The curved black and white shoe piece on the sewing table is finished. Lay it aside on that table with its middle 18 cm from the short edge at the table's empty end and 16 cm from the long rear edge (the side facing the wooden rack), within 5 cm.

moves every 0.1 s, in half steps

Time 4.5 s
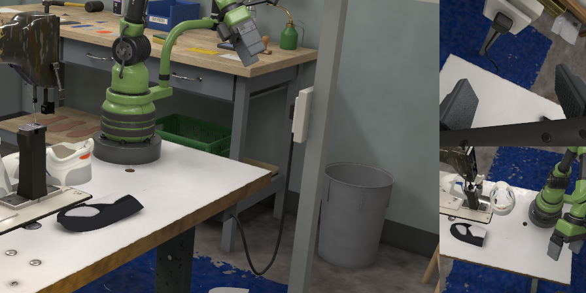C518 R531573669552579467506458410094

hold
R492506493492492510500
R479514483478480524500
R461526468464462542500
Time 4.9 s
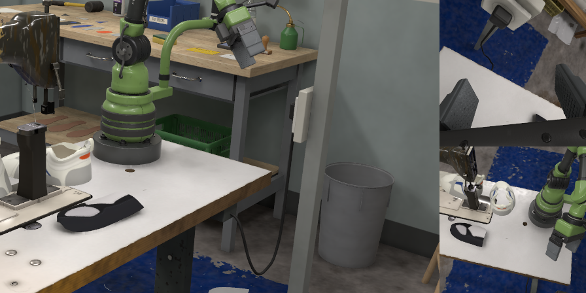C518 R529574668548580465515452413094

R444538452453446559500
R433546442450434573500
R426550437452428580500
R422550435456426584500
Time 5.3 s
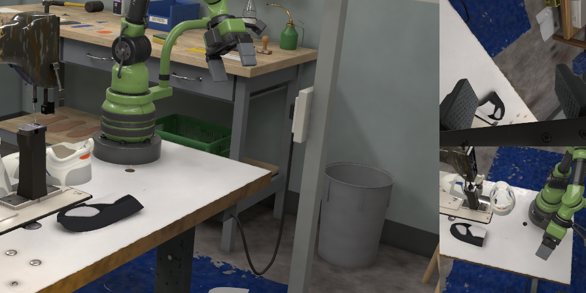C518 R518582658530585456564448443094

R421550437462424586500
R421550437468422588500
R421550437476422589500
R421548437481422592500
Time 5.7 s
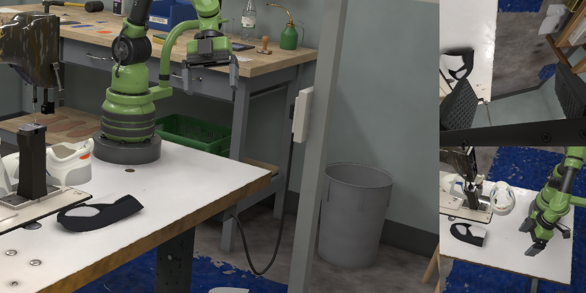C518 R505590648508586449598483487094

R421548437488422592500
R421548437494420592500
R423548438500420592500
R423548438507420593500
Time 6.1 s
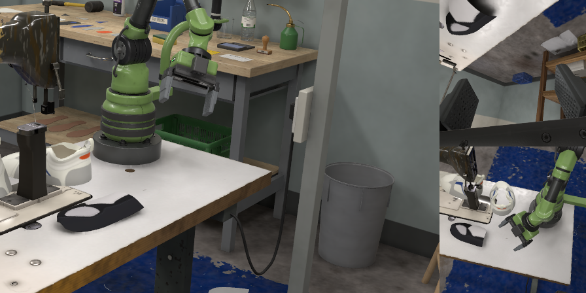C518 R492598637488583445588534532094

R425548439513422593500
R425548439517422593500
R425548439523422590500
R425548439527422590500
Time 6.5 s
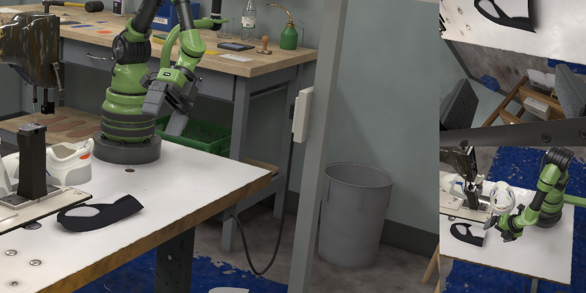C518 R480606627470577444538564567094

R425548439532422590500
R425548439537424587500
R427548439541424587500
R427548439544424586500
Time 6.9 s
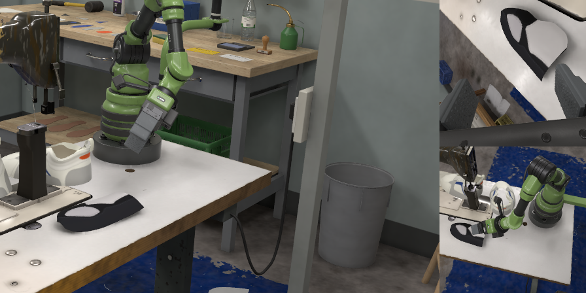C518 R467614617458571444473550583094

R427548439546426585500
R436542445546432576500
R447536456541442565500
R465524469529458546500
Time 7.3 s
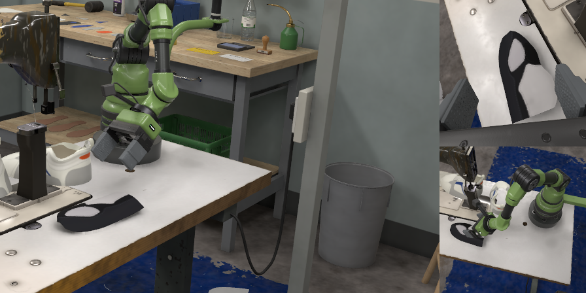C518 R457621608450566444431509571094

R481512484518476526500
R492504493
hold
hold
hold
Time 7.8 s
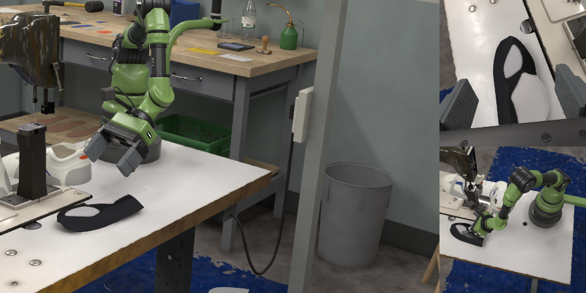C518 R455622607449565443425499566094

R488516482
R475534465
R464562449
R462582449
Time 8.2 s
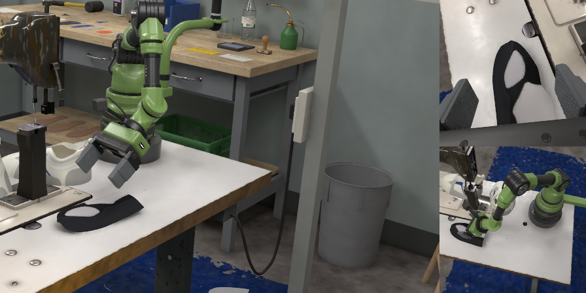C518 R451629601449565444425499567094

R470590461
R482586476
R492570488
R497552497498500499500
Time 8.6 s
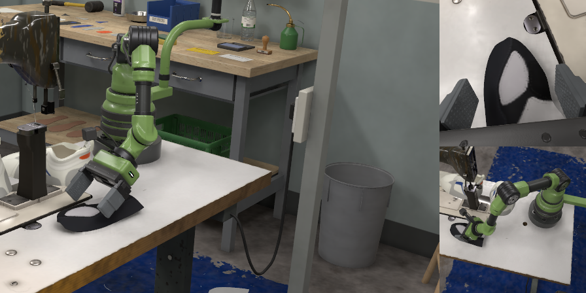C518 R448642597449565444425500567094

R500530500
hold
hold
hold
hold
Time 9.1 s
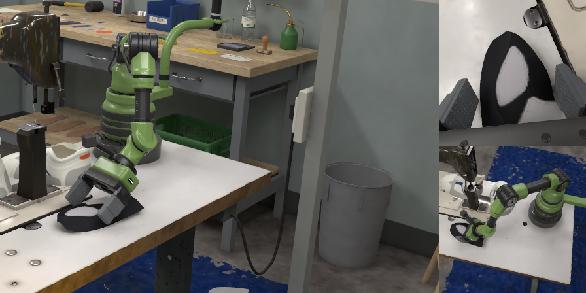C518 R448645597449565443425500567094

R500500500500500500462
hold
hold
hold
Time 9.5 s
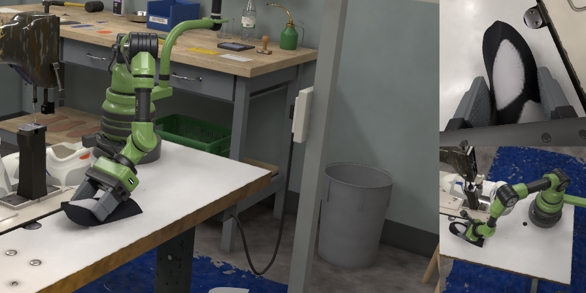C518 R448645597449565443425500567057

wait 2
R500494500
R500482500
R501460503
R505438508
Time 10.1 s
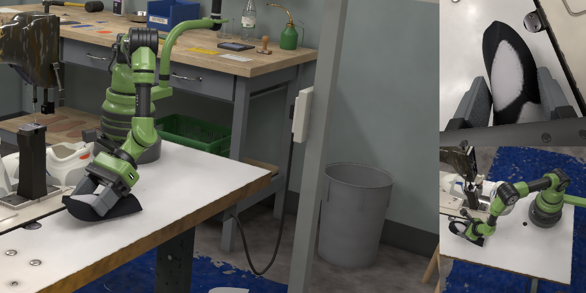C518 R448641597449565443425500567057

R510426519
R515426532
R515442532
R511466521
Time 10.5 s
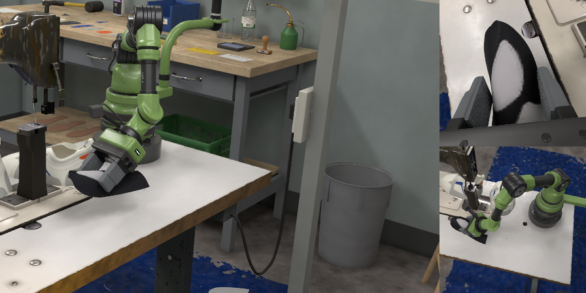C518 R451629602450565443425500566057

R505486510
hold
hold
hold
R514498520502498501500
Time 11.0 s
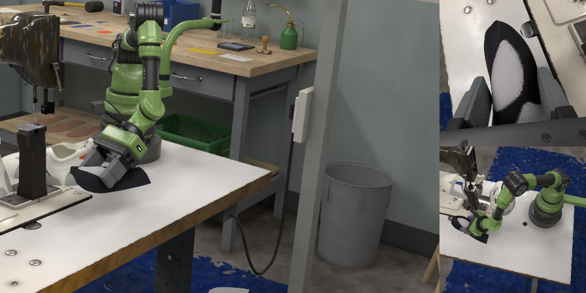C518 R451629602449565443425500567057

R528496543502494501500
R548496575503490499500
R564496596503486497500
R573496610503486497500
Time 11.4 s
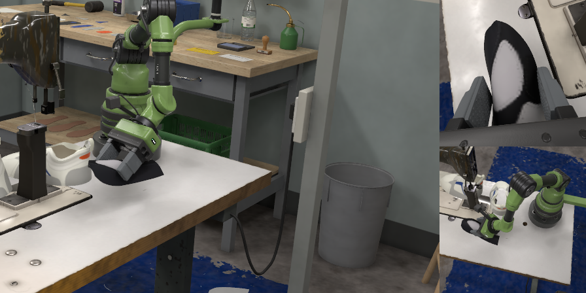C518 R459628615453566441422500562057

R575498617505486498500
R574502619505486498500
R573504621506484496500
R572506623506484496500
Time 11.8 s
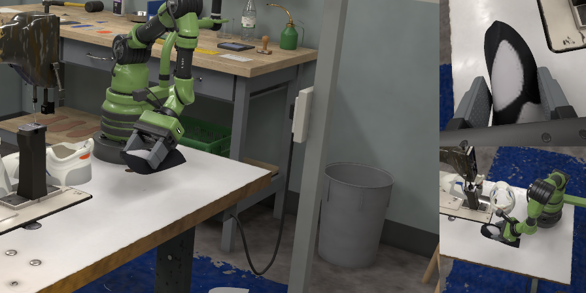C518 R472628634459568439417500555057

R570510622506484496500
R569516621505484498500
R564522622507484498500
R559532624507486498500
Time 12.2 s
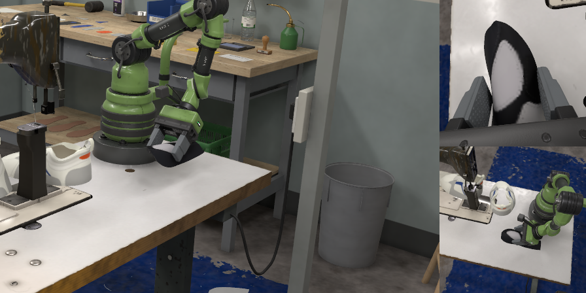C518 R483630655466570437412500547057

R554542620506486496500
R540552608506486496500
R527560590505488498500
R511558565505490498500
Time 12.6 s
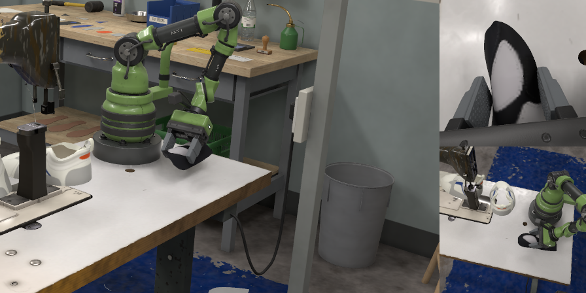C518 R490639672472572436408500540057

R502554544
R496540526504496500500
R496528516503496499500
R497516507
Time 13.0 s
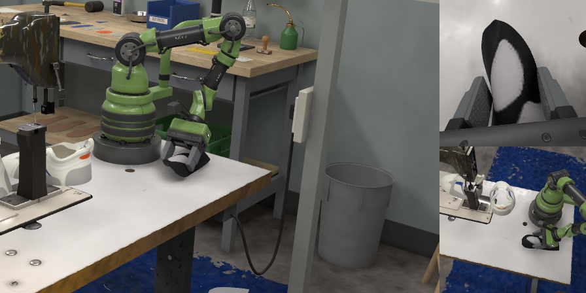C518 R489645676474573436407500537057

R499508504503498499500
hold
R500502500502500501500
hold
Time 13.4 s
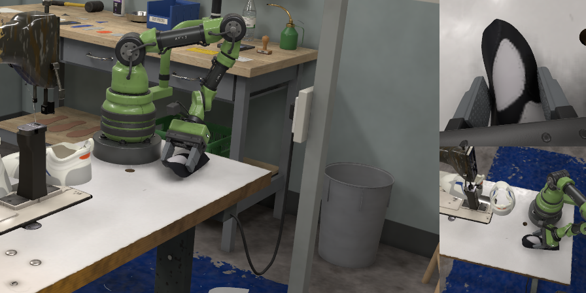C518 R489645676475573437407500537057

hold
hold
R500502500500500500538
hold
hold
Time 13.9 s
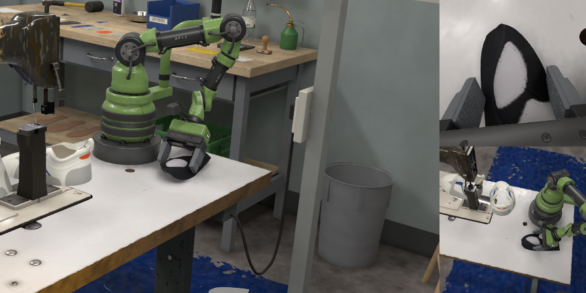C518 R489645676475573437407500537086

hold
hold
hold
R500490500
R500470500
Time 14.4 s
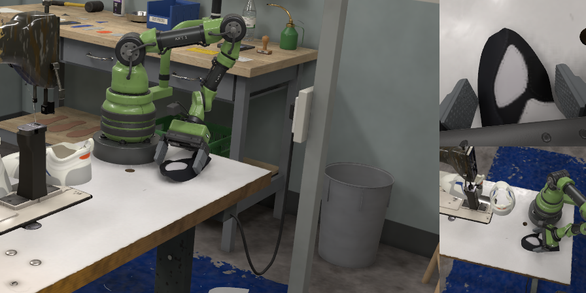C518 R489645676475573437407500537094

R504442500
R511412500
R522396500
R532392502
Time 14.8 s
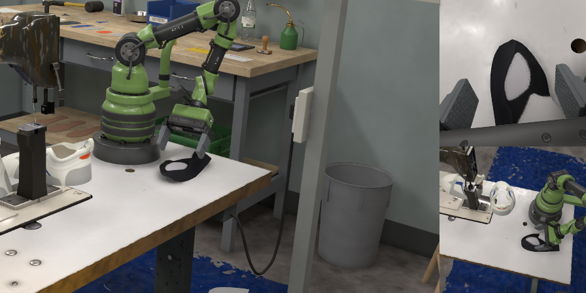C518 R491633676475573437407500537094

R529414503
R521448502
R508476501
hold
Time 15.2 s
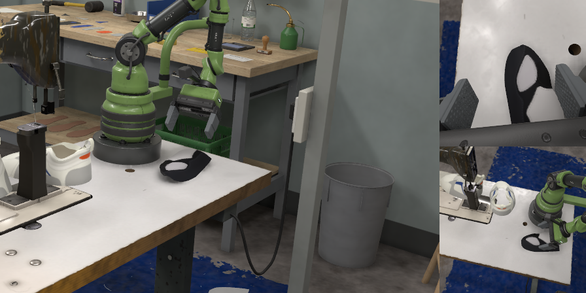C518 R495622677475573437407500537094

hold
hold
hold
hold
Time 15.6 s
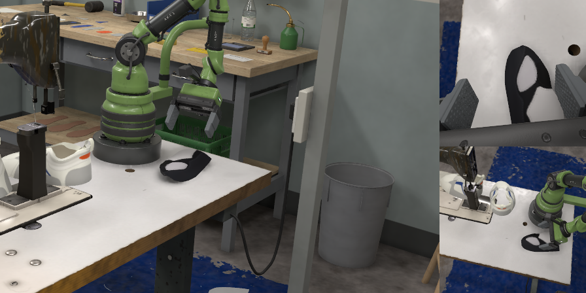C518 R495622677475573437407500537094

hold
hold
hold
hold
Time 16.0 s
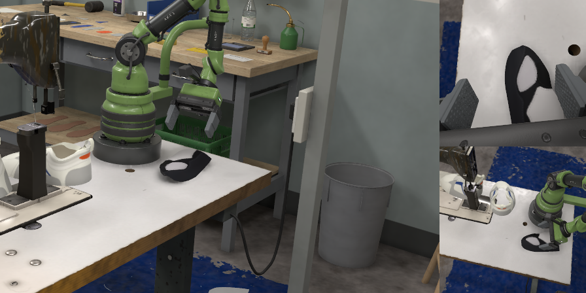C518 R495622677475573437407500537094

done
